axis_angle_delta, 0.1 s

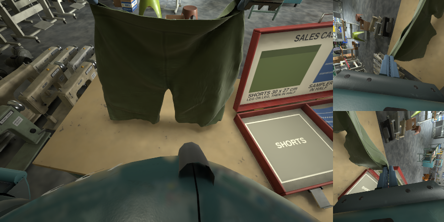R 483 -96 513, 71 0 -70, 70 -1 71, 4. L 484 232 510, 70 -1 -71, -71 1 -70, 2. Base. Head 8 52. Camera 104 10 614, 61 9 -79, 14 -99 0

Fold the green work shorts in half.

right position: -0.1 0.0 1.5; rotation: -0.14 -0.97 0.19 0.2; gripper: 0.0
left position: 0.0 0.0 1.5; rotation: 0.33 -0.94 0.08 0.2; gripper: 0.0
base: 0.0 0.0 0.0
